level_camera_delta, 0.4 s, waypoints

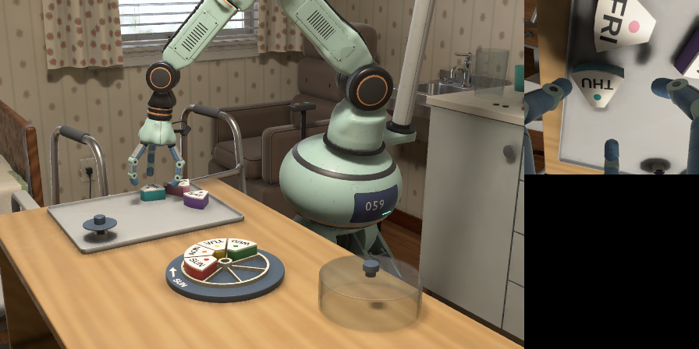R -269 491 1565, -14 99 -4, 29 0 -96, 93, tips 0 -54 146, 47 27 147, -47 27 146. Base. Camera 556, 0 30 96, 100 0 0

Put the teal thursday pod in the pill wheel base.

R494511528504504485501t500500500i501501500m500500500 B500500500
